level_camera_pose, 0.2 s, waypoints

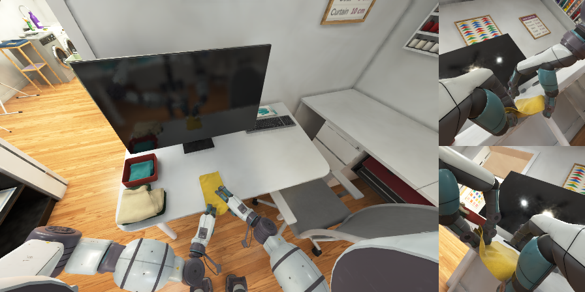R 21 790 318, -50 67 55, -45 -74 50, 89, tips 22 4 154, 30 113 155, 6 114 154. L -34 783 252, 15 66 74, -13 75 -65, 0, tips 20 -50 151, 28 -67 154, 6 -66 152. Base. Head -5 48. Camera 1073, 0 74 67, 100 0 0
R505698330450567555455426550089t500500500i500500500m500500500 L491696313515566574487575435000t500500500i500500500m500500500 B500500500 E500500

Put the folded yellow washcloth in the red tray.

R506697328451568554454427550080t500503499i500494500m500492500 L492695313t506472487i501522490m500507496 E502500
